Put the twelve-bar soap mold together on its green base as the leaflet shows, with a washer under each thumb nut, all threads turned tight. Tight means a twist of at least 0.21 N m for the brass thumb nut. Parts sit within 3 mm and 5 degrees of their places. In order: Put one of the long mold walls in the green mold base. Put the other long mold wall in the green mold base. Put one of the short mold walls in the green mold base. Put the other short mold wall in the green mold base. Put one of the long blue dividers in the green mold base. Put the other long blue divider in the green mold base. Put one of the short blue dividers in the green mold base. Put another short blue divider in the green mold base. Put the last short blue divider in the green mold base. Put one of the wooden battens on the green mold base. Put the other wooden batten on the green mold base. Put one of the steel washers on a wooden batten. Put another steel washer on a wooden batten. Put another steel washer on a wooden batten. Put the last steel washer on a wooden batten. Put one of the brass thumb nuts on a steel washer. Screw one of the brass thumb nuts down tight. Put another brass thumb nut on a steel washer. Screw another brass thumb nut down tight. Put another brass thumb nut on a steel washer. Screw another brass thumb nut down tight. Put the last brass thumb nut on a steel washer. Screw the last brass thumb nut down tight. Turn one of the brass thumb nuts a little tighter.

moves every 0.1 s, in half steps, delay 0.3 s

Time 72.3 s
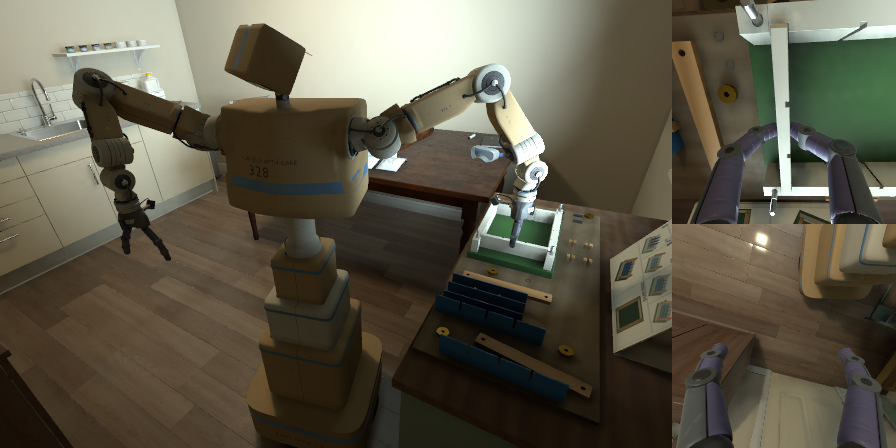C529 R351639470500600500595500470126t500426646i500574647e334530506 L628656485498600497553503585007t500512645i500488646e593540495

hold
hold
L501500503502500501500t500480490i500531482
Lt500493497i500512495
Lt500501500i500499500
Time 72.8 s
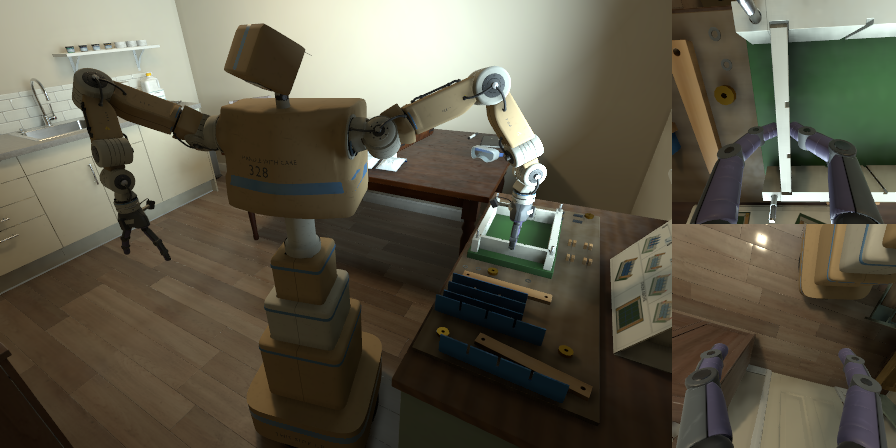C529 R351639470500600500595500470126t500426646i500574647e334530506 L628656485499600497553503585007t500512645i500488646e593540495

Lt500503500i500497500
L499500502t500505500i500496500
Lt500508500i500492500
Lt500507501
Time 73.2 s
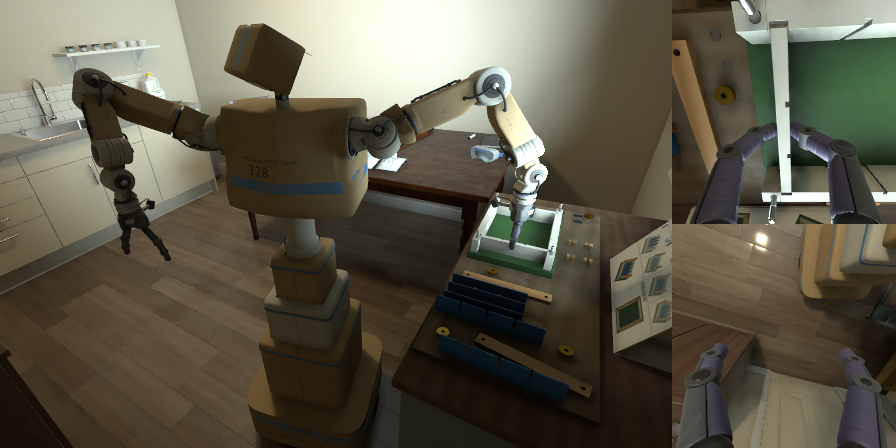C529 R351639470500600500595500470126t500426646i500574647e334530506 L628656485498600498553503585011t500514645i500486646e594541494

Lt500504501
hold
hold
hold
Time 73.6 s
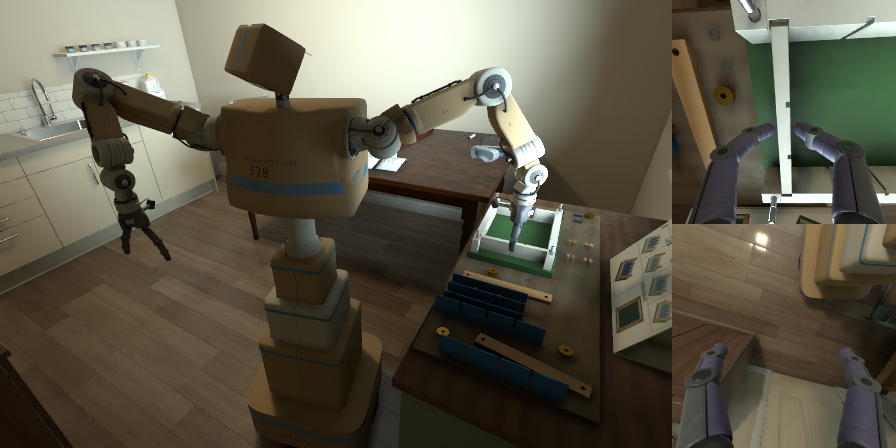C529 R351639470500600500595500470126t500426646i500574647e334530506 L628657485498600498553503585026t500522645i500479646e594541494

hold
L499490502
L499466502
L497442501501500498500
L486440481509500494500
L475460459518500488500
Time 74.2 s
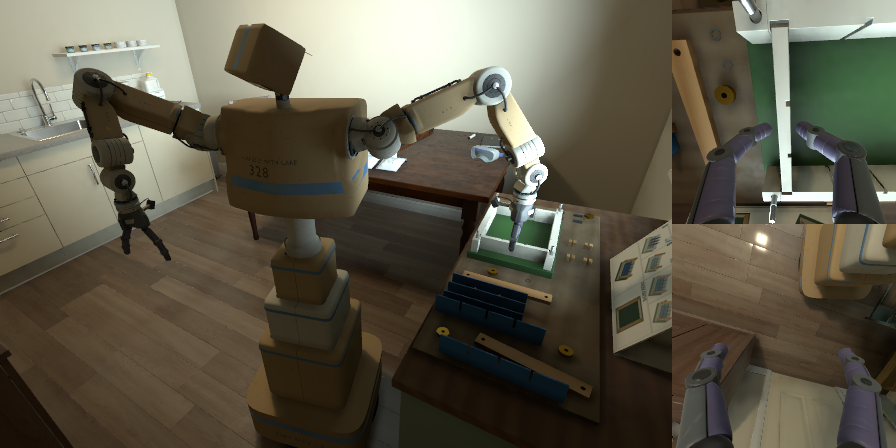C529 R351639470500600500595500470126t500426646i500574647e334530506 L628654485498600498553502585028t500523646i500478646e593539494

L471490446525500485500
L471514444525500485500
L474526453521500487500
L481524468517500490500
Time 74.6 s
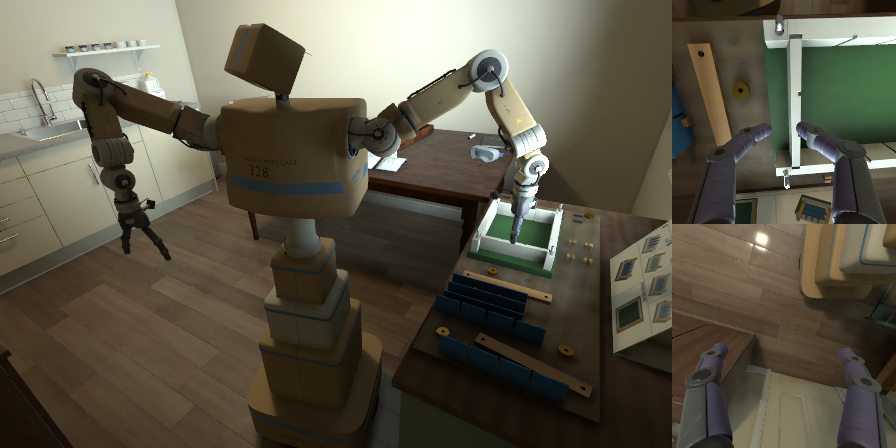C529 R351639470500600500595500470126t500426646i500574647e334530506 L624646478506599510553489584028t500523646i500478646e589530487

L488514482
hold
hold
hold
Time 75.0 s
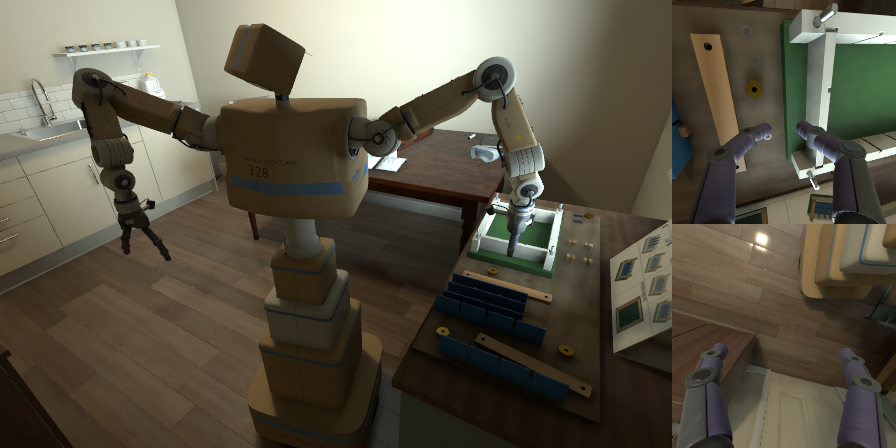C529 R351639470500600500595500470126t500426646i500574647e334530506 L620651470513597522551475582028t500522646i500478646e590535476

B501500500
B505499500
B513496500
B523494500
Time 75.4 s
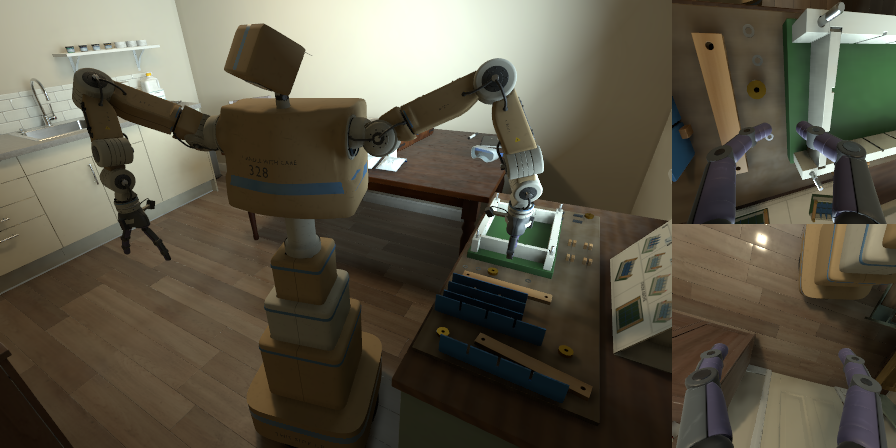C529 R351639470500600500595500470126t500426646i500574647e334530506 L620651470513597521552475582028t500522646i500478646e590535476

B532492500
B539490499
B544488499
B546487499
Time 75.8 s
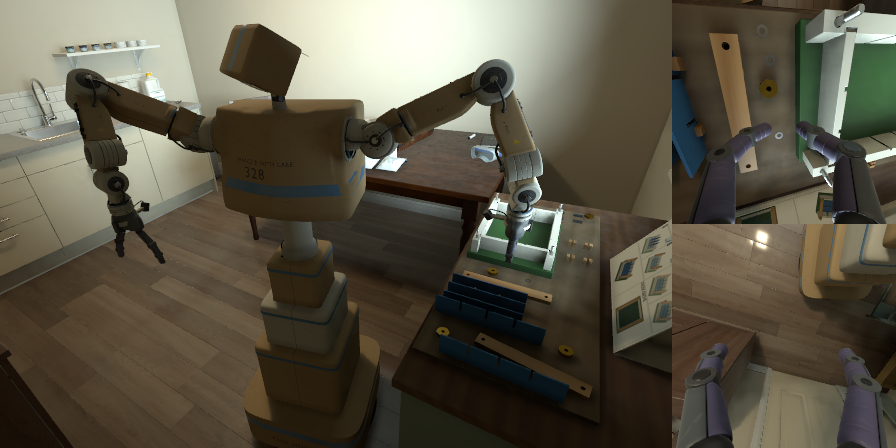C529 R347639463500600500595500470126t500426646i500574647e329530498 L615651463513597521552475582028t500522646i500478646e586535469

B548487500
B547488500
B544489499
B538490499
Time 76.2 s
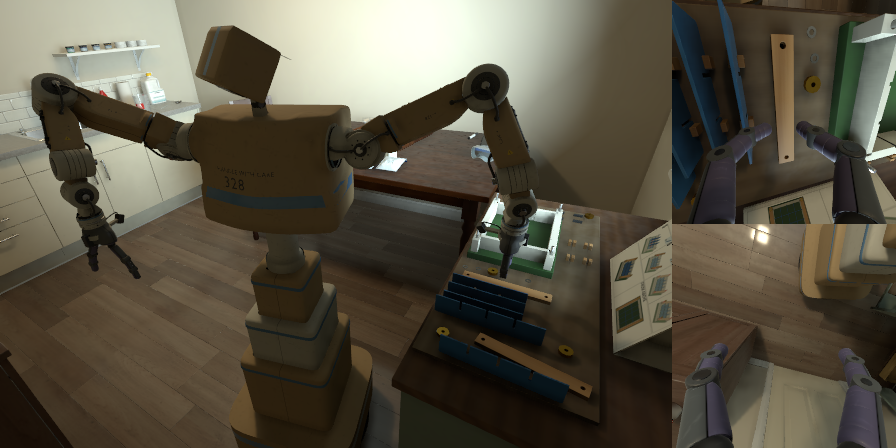C529 R336639446500600500595500470126t500426646i500574647e319530482 L604651445513597521552475582028t500522646i500478646e575535452

B531492500
B522494500
B511497500
hold
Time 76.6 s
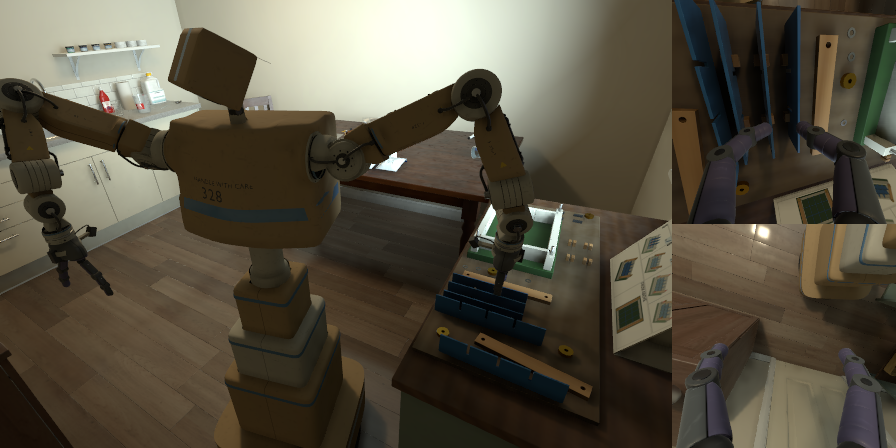C529 R327639431500600500595500470126t500426646i500574647e310530468 L595651430513597521552475582028t500522646i500478646e566535437

hold
hold
hold
hold
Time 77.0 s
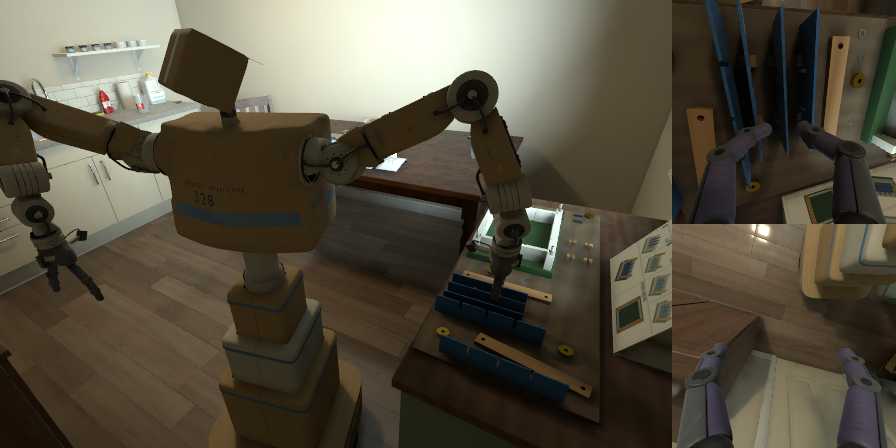C529 R325639430500600500595500470126t500426646i500574647e308530465 L594651429513597521552475582028t500522646i500478646e564535435

hold
hold
L493498493505500496500t500495500i500504500
L487498479510500492500
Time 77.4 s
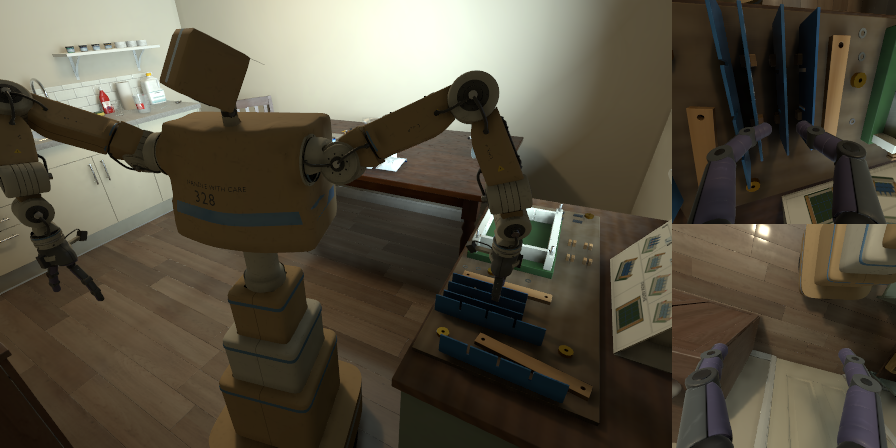C529 R325639429500600500595500470126t500426646i500574647e308530465 L594651428513597521552475582028t500522646i500478646e564535435

L483498469517500490500t500495500
L480496465520500489500t500496500i500504500
L477498463521500487500
L479498464519500486500t500498499
